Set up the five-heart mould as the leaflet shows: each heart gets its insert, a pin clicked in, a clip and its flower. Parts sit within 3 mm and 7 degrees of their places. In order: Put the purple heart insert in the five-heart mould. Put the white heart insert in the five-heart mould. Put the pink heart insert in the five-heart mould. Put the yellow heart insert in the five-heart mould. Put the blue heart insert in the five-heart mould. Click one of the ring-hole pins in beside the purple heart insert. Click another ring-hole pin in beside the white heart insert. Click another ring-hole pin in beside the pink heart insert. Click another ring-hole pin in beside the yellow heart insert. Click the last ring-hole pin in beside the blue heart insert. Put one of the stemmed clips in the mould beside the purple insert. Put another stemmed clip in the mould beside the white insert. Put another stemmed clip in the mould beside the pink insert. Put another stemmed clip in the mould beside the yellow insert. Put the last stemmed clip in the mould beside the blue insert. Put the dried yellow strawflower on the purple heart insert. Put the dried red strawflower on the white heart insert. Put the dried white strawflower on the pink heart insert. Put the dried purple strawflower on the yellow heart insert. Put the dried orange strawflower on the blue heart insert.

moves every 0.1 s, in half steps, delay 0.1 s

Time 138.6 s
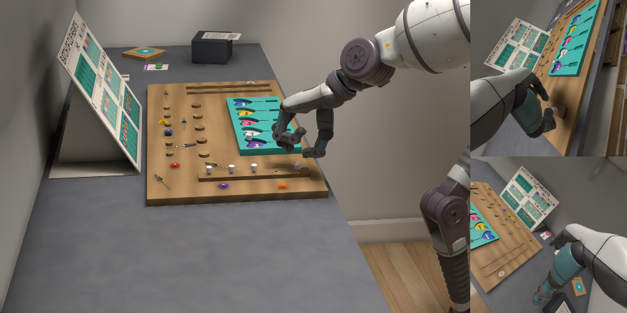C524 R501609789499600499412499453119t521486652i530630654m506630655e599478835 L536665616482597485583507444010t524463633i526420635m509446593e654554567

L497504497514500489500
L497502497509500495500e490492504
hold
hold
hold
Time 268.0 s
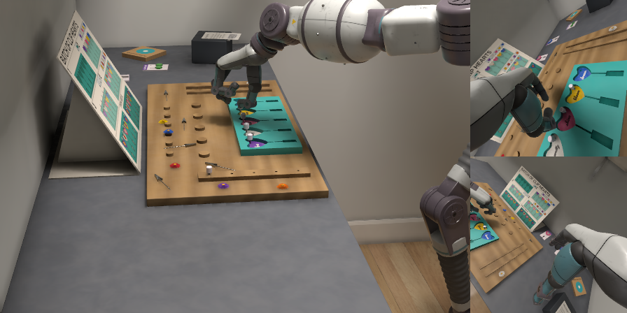C524 R501609789499600499412499453119t521486652i530630654m506630655e599478835 L502663682486599492583507444009t524463633i526421635m509446593e612593594

L479500379e539486463
L479502379e533488468
L478502381
L478500381
L479500379
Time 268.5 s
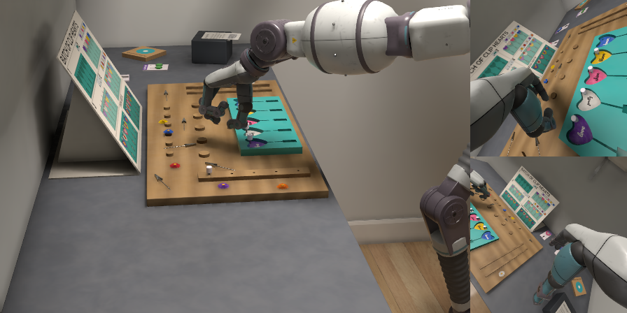C524 R501609789499600499412499453119t521486652i530630654m506630655e599478835 L496663645486599492583507444009t524463633i526420635m509446593e624590583

L479500379e522502485
L481502383e516504491
L480504398e510510496
L484512416e503516500
L489514442e501514501
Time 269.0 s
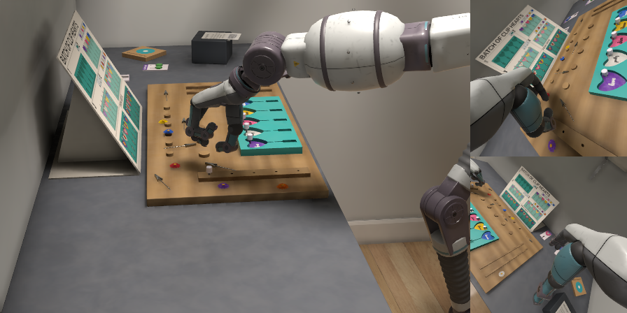C524 R501609789499600499412499453119t521486652i530630654m506630655e599478835 L492664618487599493583507444009t524463633i526420635m509446593e627591581

L494512464e500508503
L496506484
hold
hold
hold
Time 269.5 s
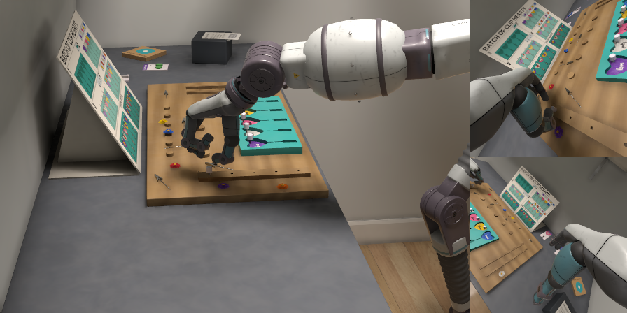C524 R501609789499600499412499453119t521486652i530630654m506630655e599478835 L490666611487599492583507444009t524463633i526420635m509446593e627594582

hold
hold
L501508499
L500518497
L500526497
L499526499
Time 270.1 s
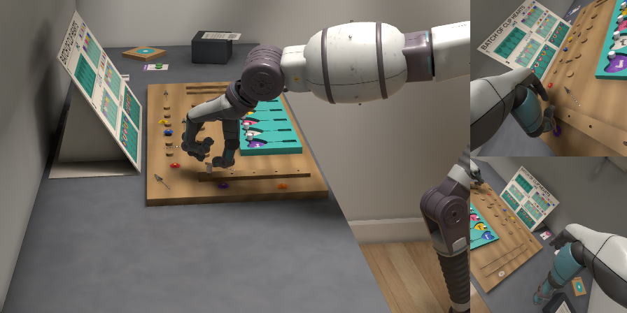C524 R501609789499600499412499453119t521486652i530630654m506630655e599478835 L490668611486599492583507444009t524463633i526420635m509446593e627595582

L500522500
L500514500
hold
hold
L500500500t500498500i500502500
Lt500495500i500505500
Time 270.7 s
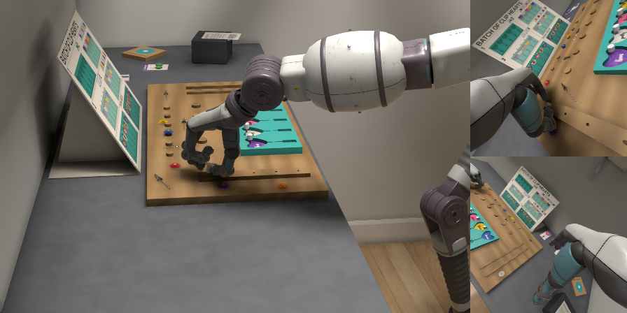C524 R501609789499600499412499453119t521486652i530630654m506630655e599478835 L490672610486599492583507444009t524463633i526420635m509446593e627598583

hold
Lt500496500i501505500
Li501505500
Lt500498500i501505500
Lt500501500i500502500
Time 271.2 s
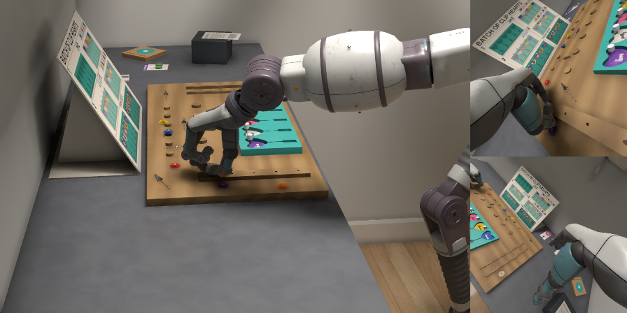C524 R501609789499600499412499453119t521486652i530630654m506630655e599478835 L490672610486599492583507444000t524458634i527428636m509446593e627598583

Lt500499499i500501499m500500499
Lt500497498i500503498m500500496
hold
Lt501495498i501504498m500500496
Lm500500496
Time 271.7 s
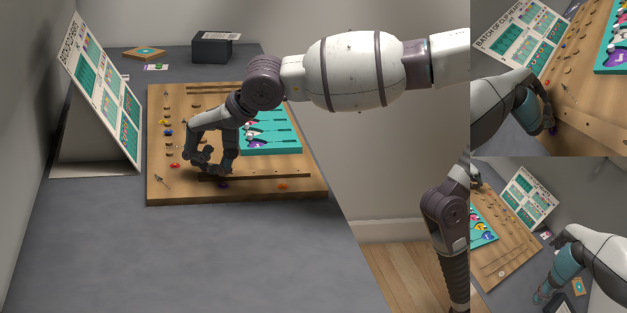C524 R501609789499600499412499453119t521486652i530630654m506630655e599478835 L490672610486599492583507444000t524457633i527429635m509446590e627598583

Lm500500496
Lm500500496
Lm500500496
L500498500
L500490500m500500496
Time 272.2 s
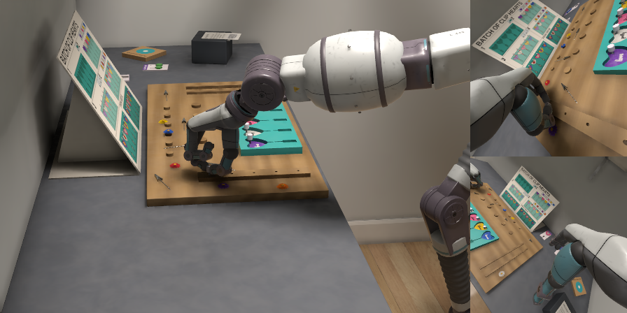C524 R501609789499600499412499453119t521486652i530630654m506630655e599478835 L490672610486599492583507444000t524457633i527429635m509446583e627598583

L500478503
L502468517
L503462535m500498499e499470493
L508460564e495464494
L509458591e489466500
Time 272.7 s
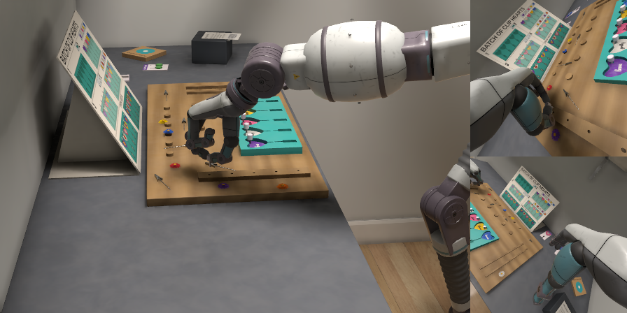C524 R501609789499600499412499453119t521486652i530630654m506630655e599478835 L491666614486599492583507444000t524457633i527429635m509445579e627594582

L512460612e483468505
L514462622e477470511
L513476625e473480518
L513492625e465490524
L515500626e462498530
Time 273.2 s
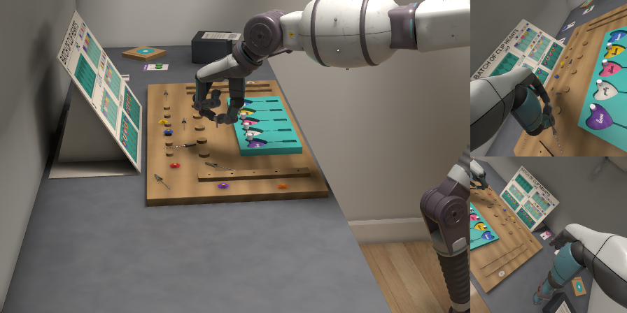C524 R501609789499600499412499453119t521486652i530630654m506630655e599478835 L494656648486599492583507445000t524457633i527429635m509444579e620585585

L516500625e461502534
L516500625e461508537
L516502625e455510543
L516506625e453512547
L518510626e453518552
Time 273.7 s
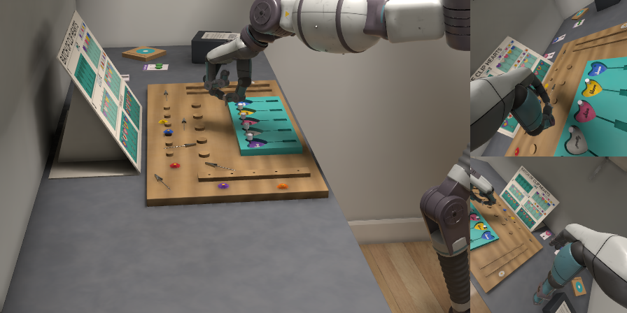C524 R501609789500600500412499453119t521486652i530630654m506630655e599478835 L498656682486599492583507445000t524457633i527429635m509444579e608587596

L521520624e454526560
L521528621e456532564
L520536608e461536561
L516540590
L511534561
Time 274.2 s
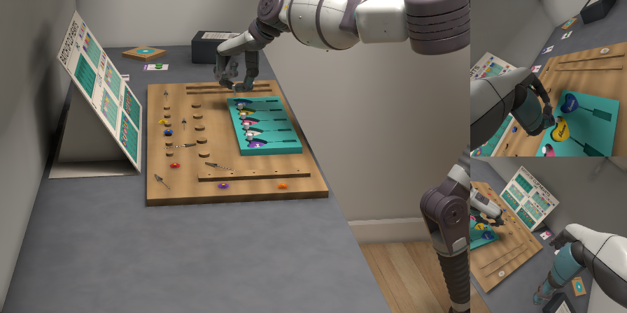C524 R501609790500600500412499453119t521486652i530630654m506630655e599478835 L503662712487599492583507444000t524457633i527429635m509444579e599593609

L508528534
L502520514
L501512504
L500506500
hold
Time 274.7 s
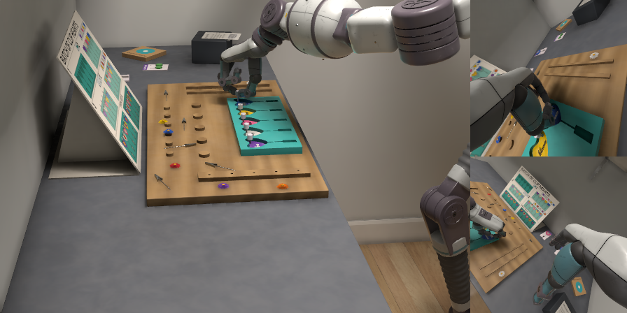C524 R501609789499600499412499453119t521486652i530630654m506630655e599478835 L504669721487599492583507444000t524457633i527429635m509444579e596600616

hold
hold
L503502500
hold
L500504500
L497504500
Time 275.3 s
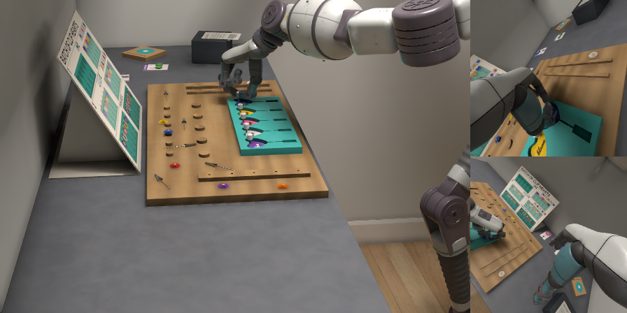C524 R501609789499600499412499453119t521486652i530630654m506630655e599478835 L504670721486599492583507444000t524457633i527429635m509444579e596600615

L497506500
L497506500
hold
hold
hold
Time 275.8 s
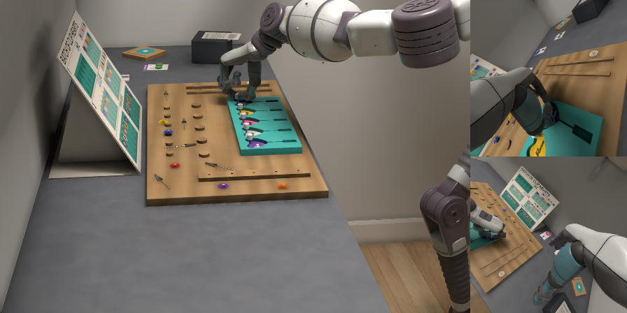C524 R501609789499600499412499453119t521486652i530630654m506630655e599478835 L504671721486599492583507444000t524457633i527429635m509444579e596601616

L501500499t501493497i501508496m500501501
L503502497t502487494i502513493m500501502
L501506499t503484492i503515491m500500501
L501510499i503515492m500500499
L503512500
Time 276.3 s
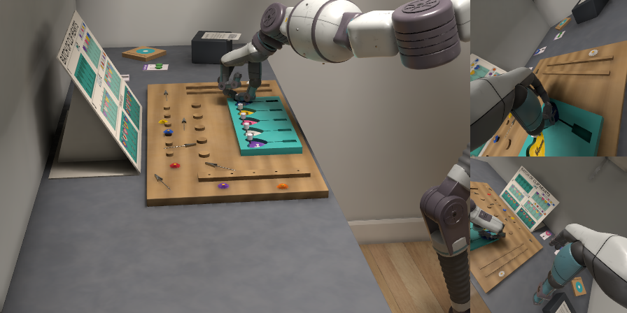C524 R501609789499600499412499453119t521486652i530630654m506630655e599478835 L504672721486599493583507444000t524455632i527430634m509444580e597601616

L504516499t502485493m500500499
L503518497e500502500
L502522496
hold
hold
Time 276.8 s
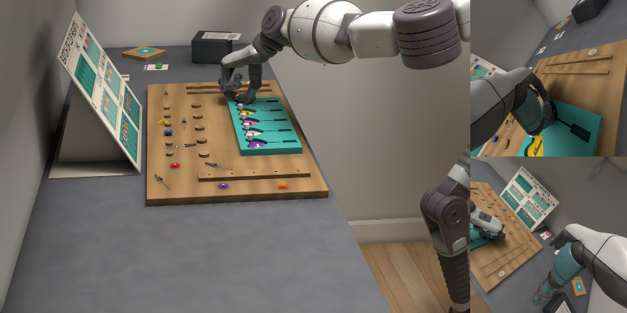C524 R501609790499600499412499453119t521486652i530630654m506630655e599478835 L504673721486599493583508444000t524455631i528430633m509444579e597601616

L501514499
L500508500
L500502500
L500498500
L499496499
hold
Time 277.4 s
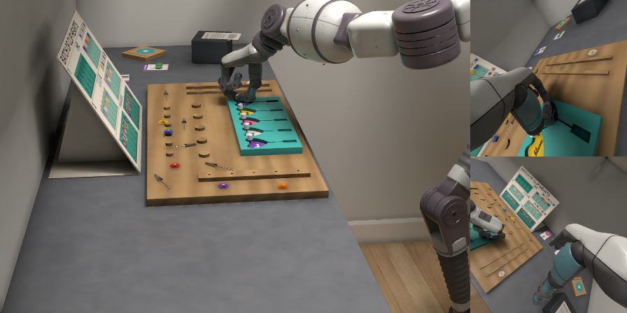C524 R501609789499600499412499453119t521486652i530630654m506630655e599478835 L504672721486599493583507444000t524455632i528430635m509444579e597601616

hold
hold
Lt502488494i502512493
Lt500496498i500504498
L501500501t500501500i499500500
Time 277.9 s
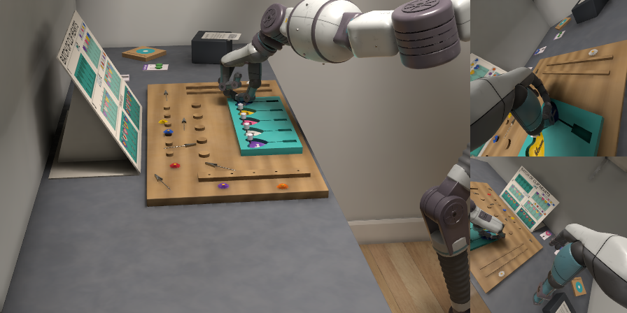C524 R501609789499600499412499453119t521486652i530630654m506630655e599478835 L504672721486599492583507444000t524456632i529430635m509444579e597601616

L501500501i499499500
hold
Lt501500500i500499500
Lt501503500i500497500
Lt501508501i499492500m500501504
Lt501510502i499490500m500501508
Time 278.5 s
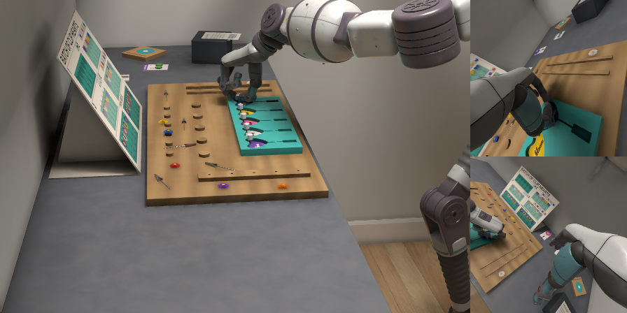C524 R501609789499600499412499453119t521486652i530630654m506630655e599478835 L504672721486599492583507444005t524460633i528425635m509445580e596601616

Lt500505500i498494500m500502509
Lt500500499m500500508
Lt500498499m500500506
hold
hold
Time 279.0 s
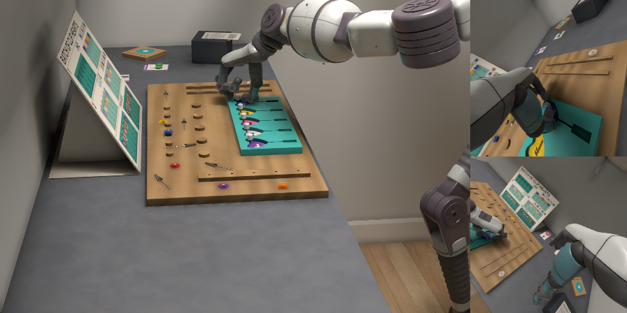C524 R501609789499600499412499453119t521486652i530630654m506630655e599478835 L504672721486599492583507444012t524464633i526419635m509446592e596601616

L500492500t500497500i500503500
L499484499t500498499i500503499
L493476487500504500500t500501500i500501500
L488474473501508499500t500502500i500501500
L477470447503514497500t501496499i501505499m500500498
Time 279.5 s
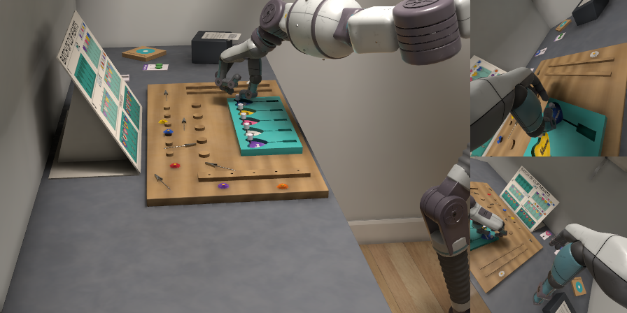C524 R501609790499600499412499453119t521486652i530630654m506630655e599478835 L503668719486599493582507443009t524463633i526421635m509446592e597599615

L468472426504520496500t500500501i500501500m500500501e515452461
L460484408506524495500t500499500i500501500m500500501
L456494401507528493500t499500501i499498501
L455500397507528493500
L455498397506528495500i500499500
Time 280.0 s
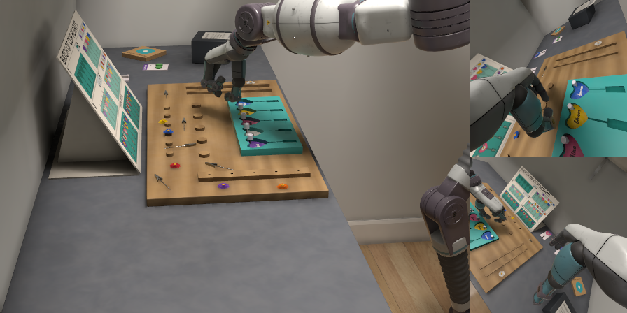C524 R501609789499600499412499453119t521486652i530630654m506630655e599478835 L494663697490599499568506427007t524462633i526422635m509446593e601590606

L455500400506528495500
L455502400504528493500
L453508398503528494500
L453512404503526494500e466514551
L460522414500524494500e459504564
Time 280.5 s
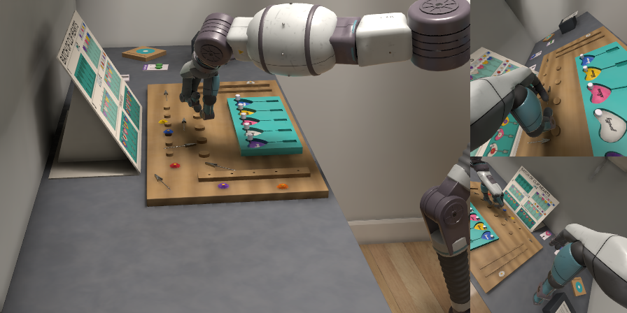C524 R501609789499600500412499453119t521486652i530630654m506630655e599478835 L482664669496600506547508412007t524462633i526422635m509446593e601599608

L467524430499520496500e454500571
L477524453499514496500e463498565
L487516471497508497500
L493506487
hold
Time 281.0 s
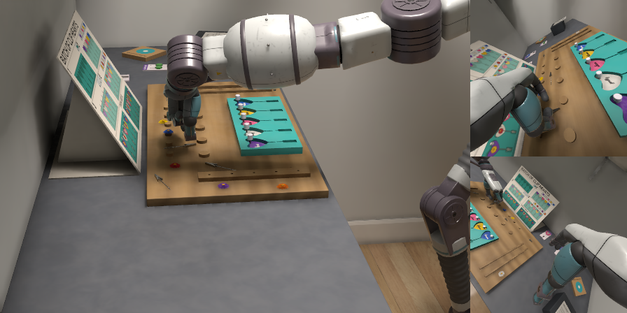C524 R501609789499600499412499453119t521486652i530630654m506630655e599478835 L476669655500600508534508406007t524462633i526422635m509446593e591600625

hold
hold
L499508499
L499518499
L499526499
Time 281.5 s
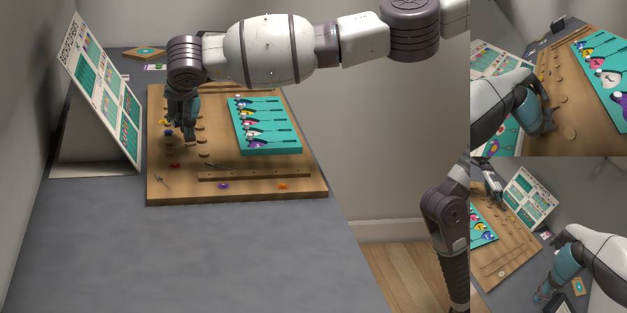C524 R501609789499600499412499453119t521486652i530630654m506630655e599478835 L476671655500600507534507406007t524462633i526422635m509446593e590601626

L499526499500498500500
L500520500
L500514500
hold
L500502500
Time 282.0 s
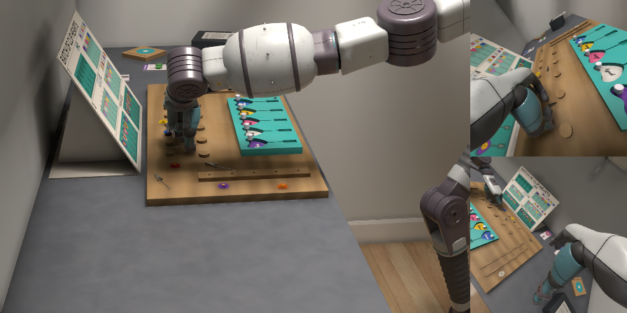C524 R501609789499600499412499453119t521486652i530630654m506630655e599478835 L476676654500600508535507407007t524462633i526422635m509446593e590603628

Lt500498500i500501500
Lt500495500i500505500
hold
Lt500496500i500505500
Lt500497500i500505500
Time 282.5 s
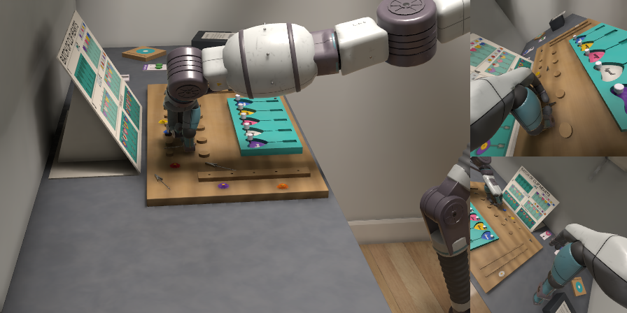C524 R501609789499600499412499453119t521486652i530630654m506630655e599478835 L476676654500600507535507407000t524457633i527427635m509446593e590603628

Lt500497500i500505500
Lt500497500i500505500
Lt500500499i500501499
Lt501498498i501502498m500500497
Lm500501496
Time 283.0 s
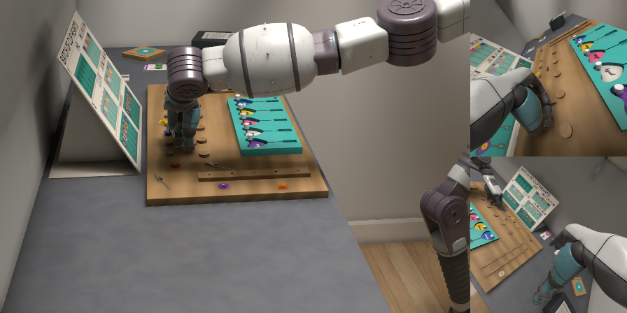C524 R501609789499600499412499453119t521486652i530630654m506630655e599478835 L476676654500600507535507407000t524456633i527430635m509446592e590603628

Lt501497499i501503499m500501496
Li500503499m500500496
Lm500500496
hold
Lm500499497
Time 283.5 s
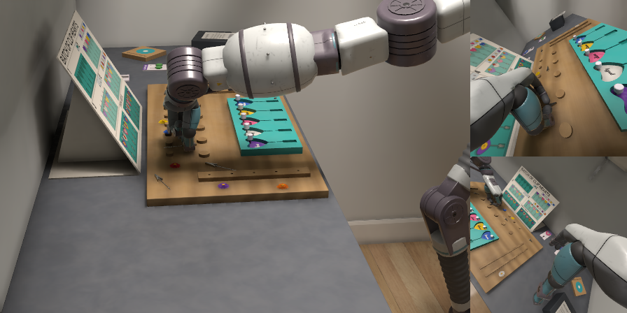C524 R501609789499600499412499453119t521486652i530630654m506630655e599478835 L476676654500600507535507407000t524456633i527430636m509447585e590603628

hold
L500492500
L503484500
L516476499
L534472498500502500500
L561470495500504500500e555492404
